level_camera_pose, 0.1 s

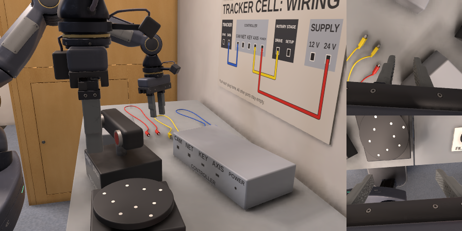R -117 152 417, 0 100 0, 25 0 -97, 110. L -52 294 957, 8 99 -6, -63 1 -77, 32. Base. Camera 415, 0 30 95, 100 0 0
R471538354500600500525500403110 L487573489508599494437501423032 B500500500

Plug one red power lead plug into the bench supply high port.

L480574504507599490416500446032
